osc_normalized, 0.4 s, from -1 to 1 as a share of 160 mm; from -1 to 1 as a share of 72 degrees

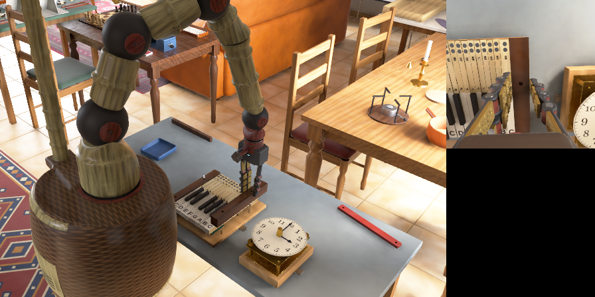R 496 -78 127, 0 0 -100, 15 -99 0, 29. Base. Camera -384 -969 1095, 54 64 -54, 77 -64 2

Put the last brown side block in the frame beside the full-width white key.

[-0.007, 0.013, -0.017, -0.008, -0.001, 0.000, 1.00, 0.000, 0.000, 0.000]
